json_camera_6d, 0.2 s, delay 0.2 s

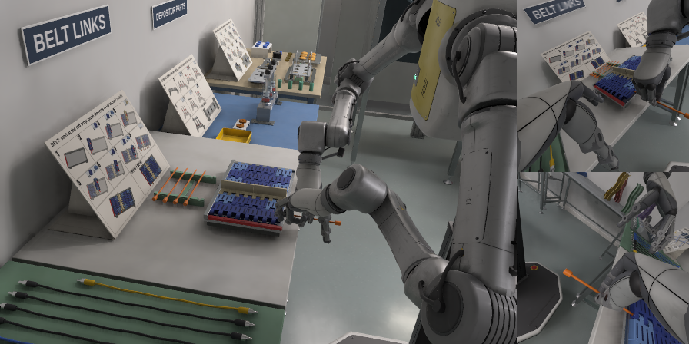R 146 127 1213, -2 88 48, -17 47 -87, 0, tips 17 43 134, 17 59 135, 7 48 71, -11 45 63. L 112 128 1032, -2 72 69, 84 38 -38, 104, tips 9 10 133, 26 -110 136, 7 -113 135, -11 -44 71. Base. Camera 729, 6 -87 -48
{"right": {"position": [0.146, 0.127, 1.213], "rotation": [0.986, 0.097, -0.139, -0.168, 0.467, -0.868], "gripper": 0.000, "thumb": [0.017, 0.043, 0.134], "index": [0.017, 0.059, 0.135], "middle": [0.007, 0.048, 0.071], "ring": [-0.011, 0.045, 0.063]}, "left": {"position": [0.112, 0.128, 1.032], "rotation": [0.538, -0.576, 0.615, 0.843, 0.381, -0.380], "gripper": 0.104, "thumb": [0.009, 0.010, 0.133], "index": [0.026, -0.110, 0.136], "middle": [0.007, -0.113, 0.135], "ring": [-0.011, -0.044, 0.071]}, "base": [0.000, 0.000, 0.000]}

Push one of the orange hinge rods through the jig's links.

{"right": {"position": [0.101, 0.120, 1.218], "rotation": [0.985, 0.099, -0.139, -0.169, 0.467, -0.868], "gripper": 0.000, "thumb": [0.018, 0.048, 0.132], "index": [0.018, 0.054, 0.133], "middle": [0.007, 0.048, 0.072], "ring": [-0.011, 0.045, 0.063]}, "left": {"position": [0.112, 0.128, 1.032], "rotation": [0.538, -0.576, 0.615, 0.843, 0.382, -0.380], "gripper": 0.104, "thumb": [0.009, 0.011, 0.133], "index": [0.026, -0.113, 0.135], "middle": [0.007, -0.113, 0.135], "ring": [-0.011, -0.043, 0.071]}, "base": [0.000, 0.000, 0.001]}
